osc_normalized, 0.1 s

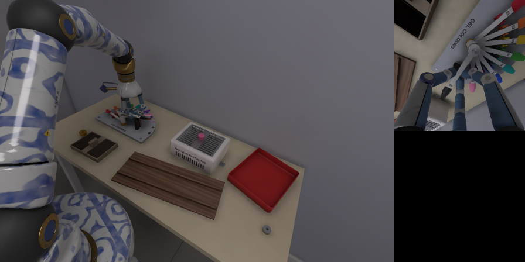R 454 380 837, 0 -6 -100, 90 43 -2, 10, tips 0 -15 147, 10 7 146, -9 7 146. Base. Camera 150 -260 1323, 57 52 -64, 72 -69 9

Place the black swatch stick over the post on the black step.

[0.000, 0.000, -0.009, 0.000, 0.000, 0.000, 0.88, 0.000, -0.013, 0.004, 0.007, 0.009, 0.003, -0.009, 0.007, 0.003, 0.000, 0.000, 0.000]
